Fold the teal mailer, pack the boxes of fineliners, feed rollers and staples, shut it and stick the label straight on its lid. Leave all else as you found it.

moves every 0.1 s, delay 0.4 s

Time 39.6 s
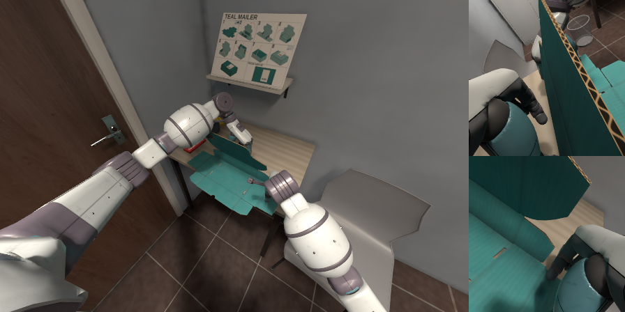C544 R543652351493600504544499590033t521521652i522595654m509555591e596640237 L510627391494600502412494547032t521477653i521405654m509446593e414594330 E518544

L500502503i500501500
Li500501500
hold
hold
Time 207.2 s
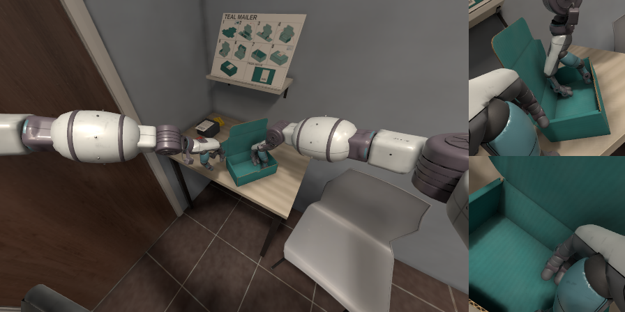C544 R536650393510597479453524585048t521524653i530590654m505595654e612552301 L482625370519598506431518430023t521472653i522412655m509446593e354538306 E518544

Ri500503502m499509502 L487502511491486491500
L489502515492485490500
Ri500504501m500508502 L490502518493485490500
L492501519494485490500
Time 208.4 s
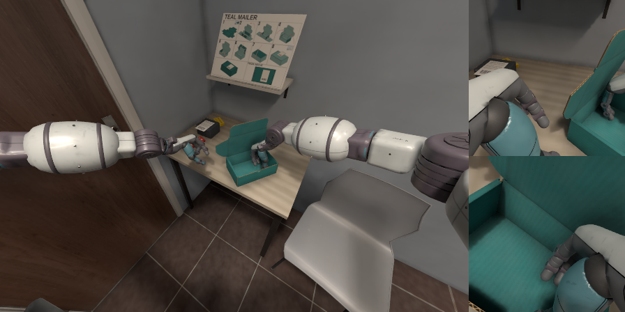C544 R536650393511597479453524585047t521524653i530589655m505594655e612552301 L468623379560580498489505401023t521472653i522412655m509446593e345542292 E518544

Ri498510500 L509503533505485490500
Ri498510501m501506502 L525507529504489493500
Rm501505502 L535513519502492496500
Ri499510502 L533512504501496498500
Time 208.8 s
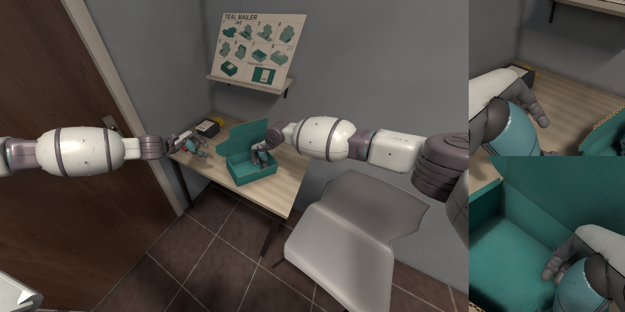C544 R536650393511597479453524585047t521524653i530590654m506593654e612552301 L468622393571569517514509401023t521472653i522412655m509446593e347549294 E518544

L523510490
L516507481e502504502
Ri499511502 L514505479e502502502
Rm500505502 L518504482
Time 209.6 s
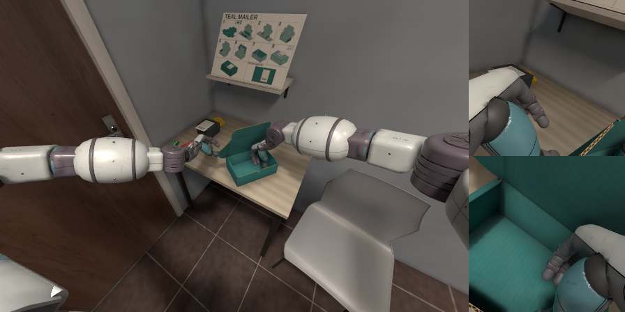C544 R536650393511597478453524585047t521524653i529590654m506593655e612552301 L484625393573562528527512404020t521469653i522412655m509446593e355558303 E518544

Ri501513501 L525495513t504505501e518502518
Rm499505501 L522494518e517500518
L517494519e513499514
L509498512t503500500
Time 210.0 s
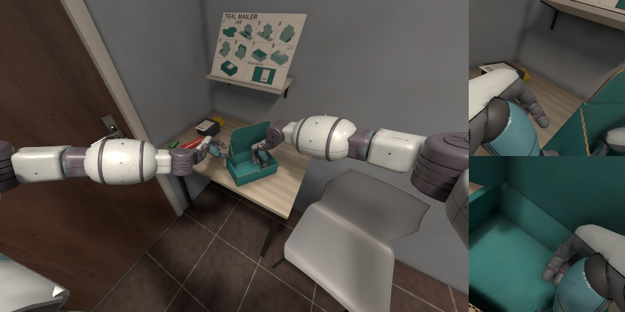C544 R536650393511597478453525585046t521524653i529590655m506592655e612552301 L494624390573562528527512404022t519471653i522412655m509446593e359561307 E518544

Ri501513502m499505501 Lt502499500
Ri501514502 L500503503t502498500
Ri502514502 Lt502497500
Lt501496500
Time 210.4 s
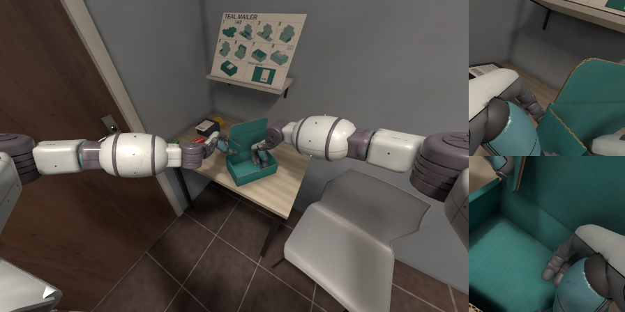C544 R536650393511597478453525585047t521524653i529591654m506592655e611552301 L501621395573562528526512404026t522476654i522412655m509446593e365562314 E518544

Lt500498499i500502500
Lt499499499i500505500
Ri501515501
Rm499505500 Li501505500
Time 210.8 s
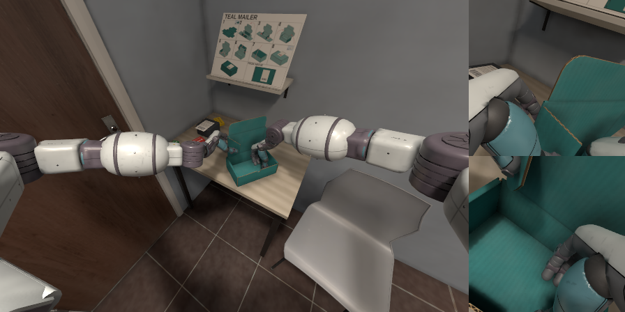C544 R536650393511597477453525585047t521524653i530591654m506592655e611552301 L501620395573562528526512404025t522475654i522412655m509446593e366562314 E518544

Ri501515502 Lt500499500i501505500
Lt500499500i501505500
Li500504500
Ri501515502m499504500 Li500504500
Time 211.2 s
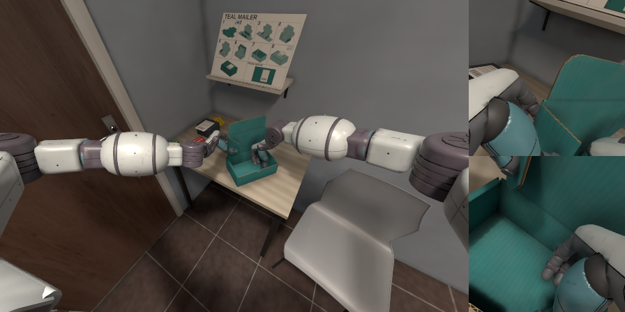C544 R537650393511597477453525585047t521524653i530591654m506592655e611552301 L501620395573562528527512404023t521475653i523416655m509446593e366562314 E518544

Li500504500
Rm499503500 Lt500499500i500502500
Lt501488498i502509497m500500499
Lt502474494i504521492m500500496
Ri501516501 Lt504463489i506531486
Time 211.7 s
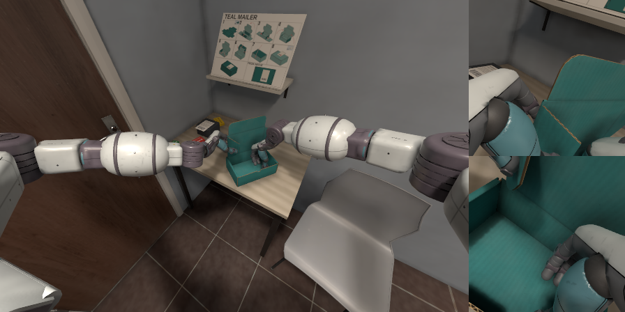C544 R537650393511597477453525585047t521524653i530591655m506593655e611552301 L501620395573562528527512404021t521475653i523422655m509446593e366562315 E518544

Lt503471491m500500496
Lt501482494i503518492m500500496
Lt501487496i502514495m500500496
Ri501516502 Lt500493499i500508498m500500496
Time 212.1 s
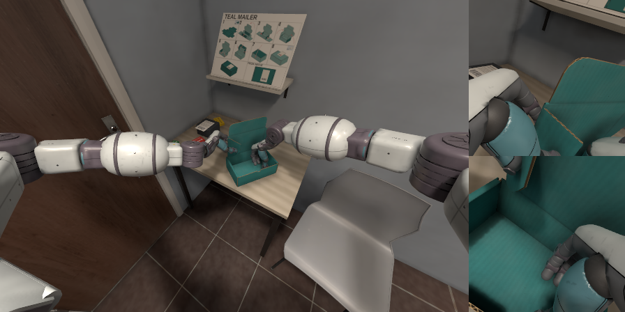C544 R537650393511597477453525585047t521524653i530591655m506592655e611552301 L501620395573562528527512404010t522467652i525429653m509446592e366562315 E518544

Lt500491498i497509497m500500496
Lt502490497m500500496
Rm500503500 Lt502495499i500504499m500500496
Ri501517501 Lt502490498i501508498m500500496
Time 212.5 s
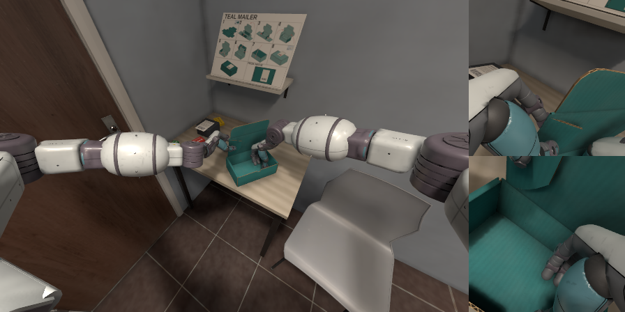C544 R537650393511597478453525585047t521524653i530591654m506592655e612552301 L501621395573562528527512404000t523458651i528436651m509446586e366562315 E518544

Lm500499497
Lt503487496i502511496
Lt503483495i503515494
L501504504t503479493i503518492
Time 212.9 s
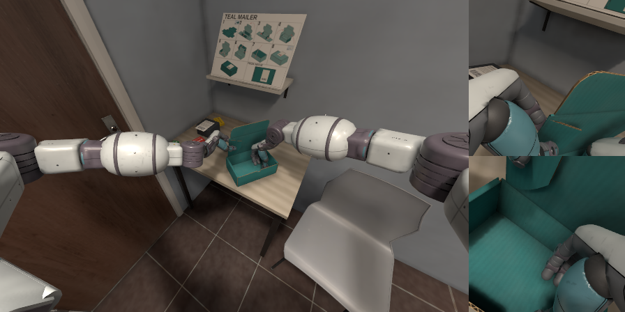C544 R537650393511597477453525585047t521524653i530591655m506592655e611552301 L501620395573562528527512404000t522459651i526436652m509445581e366562315 E518544

Ri501517502 Lt504476491i504520490
Rm500502500 Lt504471488i502525486
L501502507495500498500
L498504512489500495500t505469488i505526487
L496504515485500494500
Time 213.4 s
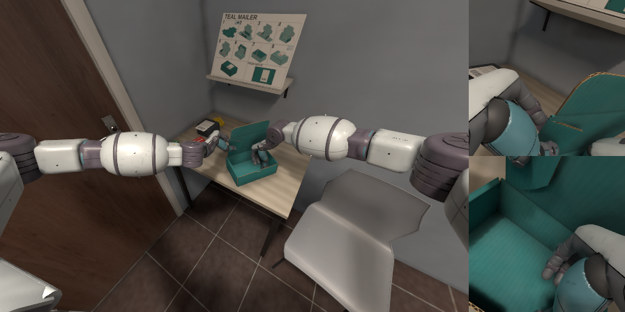C544 R537650393511597477453525585047t521524653i530592654m506592654e612552301 L501620395573562528527512404000t523459652i529438653m509444578e366562314 E518544

Ri500517501 L496505516484500494500
L497506516484500494500
L497506516484501494500e503483507
L497506516484501494500e504481508
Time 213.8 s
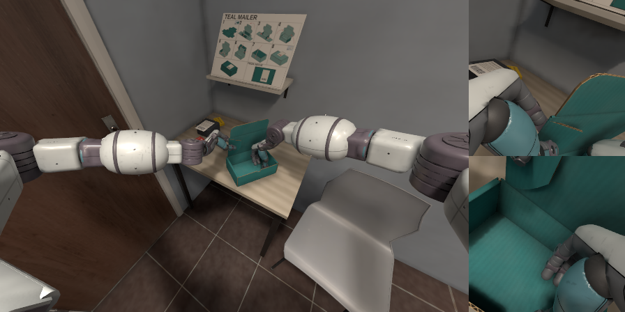C544 R537650393511597477453525585047t521524653i530592655m506592654e611552301 L501620397575561524527505404000t522459652i526438653m509444578e366560315 E518544

L497506516484500494500e506482509
Rm500501501 L499504512488500496500t507468487i505525487
hold
Ri501518501 L503502501503500502500
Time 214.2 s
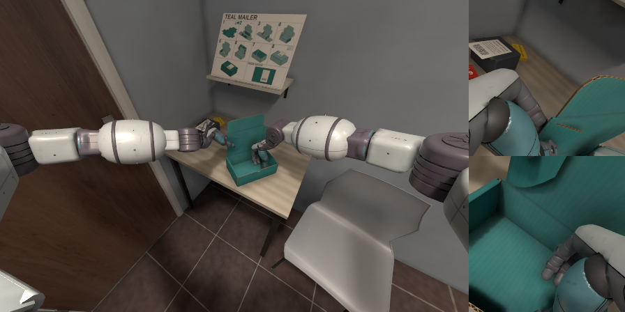C544 R537650394511597477454525585047t521524653i530591655m506593654e611552302 L499620401581558511526481405000t521459652i526439653m509444578e366555316 E518544

Rm500501500 L505501496510500505500
L507501493514500506500
Ri500519501 L507502492515500506500
L507502492514500506500
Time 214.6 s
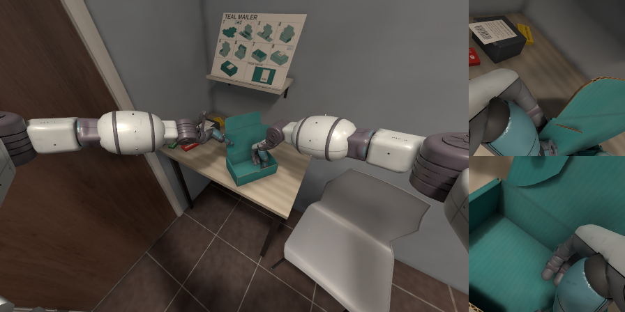C544 R537650393511597477453525585047t521524653i530591655m506592655e611552301 L498621403584554502525465409000t521459652i526439653m509444578e367550318 E518544

L507502492514500506500
L505503496510500504500
L504503500
hold
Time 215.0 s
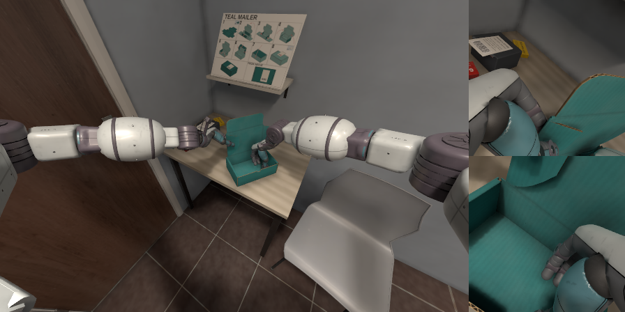C544 R537650393511597477453525585047t521524653i530592654m506592655e611552301 L499620401580559512527483405000t522459652i526438653m509444578e366555316 E518544

L502503503500501501500
hold
hold
Rm500502499 Lt507472490i504521490
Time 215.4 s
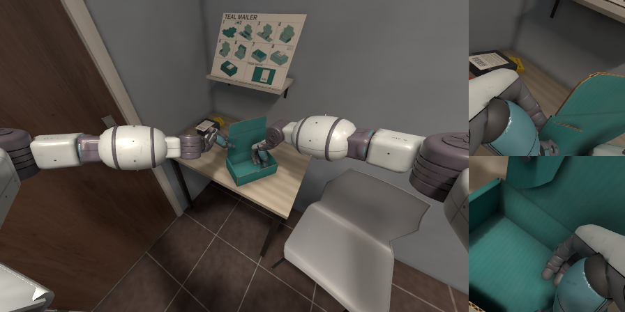C544 R537650393511597477453525585047t521524653i530592654m506592655e611552301 L500620398577561521528498404000t522459652i526438653m509444578e365559315 E518544

Lt503488497i502509497
Lt500501500i500500499
Li500500499
Ri501518501 Li499499500
Rm500504501 Lt500500499
Lt501501500i500498500
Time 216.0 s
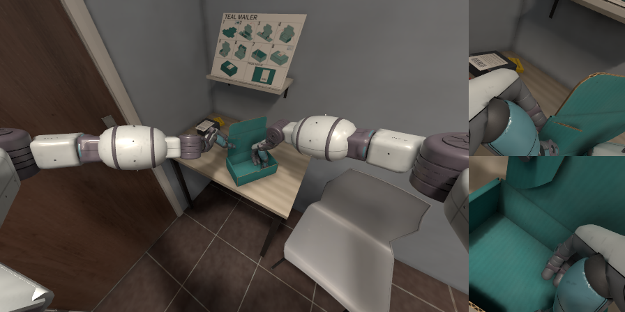C544 R537650393511597477453525585046t521524653i530592654m506590654e611552301 L500620398576561520527498404000t522459652i526438654m509444578e365559315 E518544

Rm500504501 Lt500505500i499492500m500501503
Ri501518502 Lt501509500i498482500m500501507
Rm500504500 Lt500513501i497476500m500501509
Lt501515500m500500506
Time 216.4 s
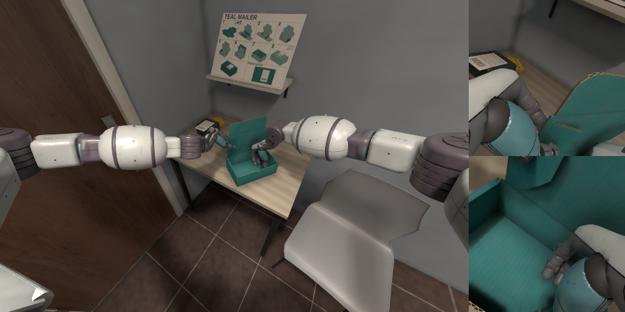C544 R537650393511597477453525585047t521524653i530592654m506591654e611552301 L500620398576561520527498404002t521462652i525435654m509444578e365559315 E518544

Lt501513500i499491501
Ri500518501 Lm499500506
Lt500504500
Rm499504501 Lt500500501
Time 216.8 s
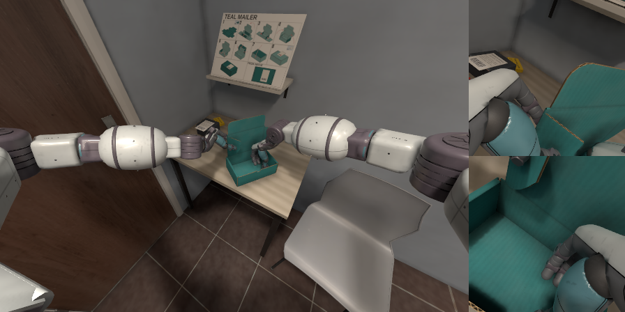C544 R537650393511597477453525585047t521524653i530592655m506592655e611552301 L500620398576561520527498404018t521471653i523419654m509446585e365559315 E518544

L500503502t500498501
L499503501t500496501
L498502500t500496500
Rm500503500 L498502499t500495500
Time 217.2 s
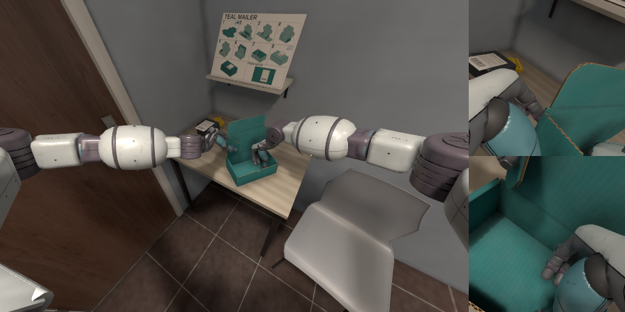C544 R537650393511597477453525585047t521524653i530592655m506592654e611552301 L500620398576561520527498404035t522484653i522410655m508446591e365559315 E518544

L496501497t500495500
Rm500503499 L493501495
L491500494t499497500e491494492
L490501494t500499500e491494492
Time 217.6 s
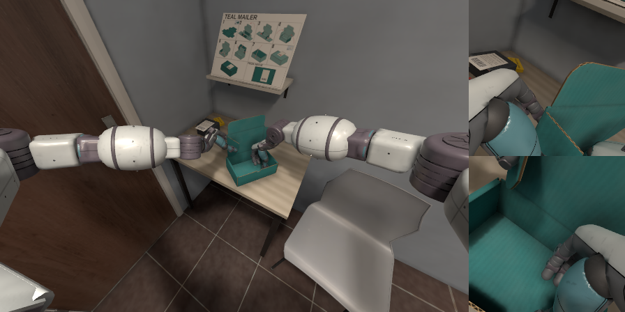C544 R537650393511597477453525585047t521524653i530592655m506593655e611552301 L500620397576561520527498404033t522481654i522410655m508446593e365559315 E518544

L489501494e490494491
L490502494
L493501497t500499500
Lt500498500
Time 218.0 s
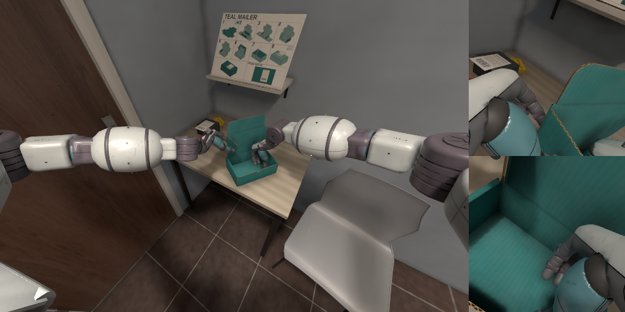C544 R537650393510597477453525585047t521524653i530592655m506592654e611552301 L497619394576561520527499404029t522477654i522410655m508446593e362558312 E518544

Ri501518500m500504501 L500503503t500497500
hold
hold
hold
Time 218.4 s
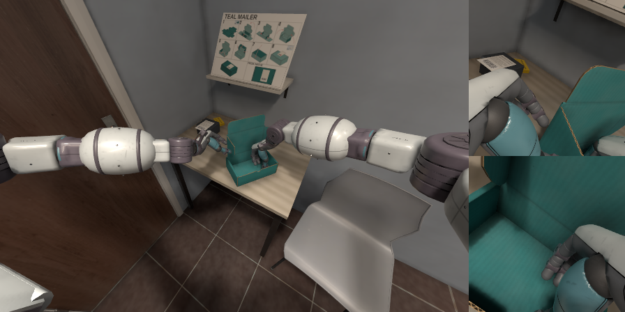C544 R537650393510597477453525585047t521524653i530592655m506592654e611552301 L493618391576561520527499404028t521476654i522410655m508446593e359555309 E518544

hold
Ri500518502 L499502503
hold
hold
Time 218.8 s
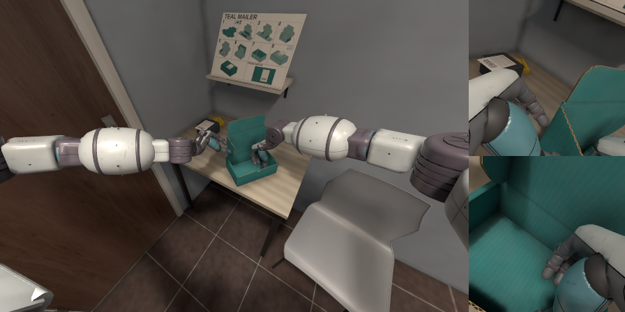C544 R537650393511597477453525585048t521524653i530592654m506592654e612552301 L493618391576561520527498404025t522474654i522410655m508446593e358555308 E518544

hold
R502507496t500502500i500505501m500498500 L485492492
R504494494497499497500t500506500i500497501m500494500 L471482481500500502500
R508477493499499498500t500509500i500491500m500490500 L472482474500500508500
R510462491503499500500t500505500i500487500m500495500e521476488 L486490471500501514500
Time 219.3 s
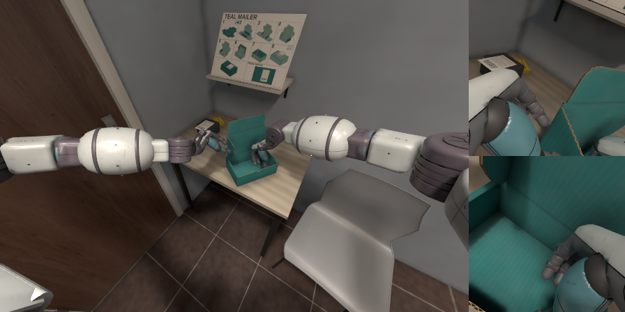C544 R537650393511597477453525585047t521524653i530592654m506592655e611552301 L493618391576561520527498404025t522474654i522410655m508446593e358555308 E518544

R514461482508500504500t500503500i500493500m500495500e535475477 L500498472500501517500
R517474472510501506500t500503500i500495500m500496500 L506504475499501519500
R515490472511504509500 L509507478499501519500e513498518
R510500478511507511500i500496499m500499499 L508507479499501519500e517498521
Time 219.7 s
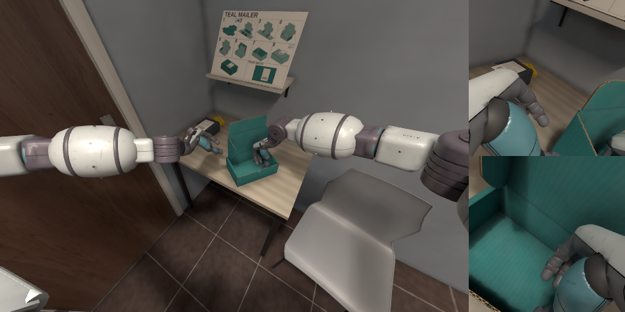C544 R539641390512597478453525584033t521532653i530586655m506585655e617547297 L484612380570568520527501404025t522474654i523410655m508446593e351549298 E518544

R505514484509507511500t501509498i500492498m500496499 L507508479500501519500
R503522489506506509500t500501500i500500499m500499500 L507507478500501520500
R501527494503503505500t500504499i500498500m500498500 L507508478499501520500
R501527499t499497501i500504501m500502500 L508507479499501520500
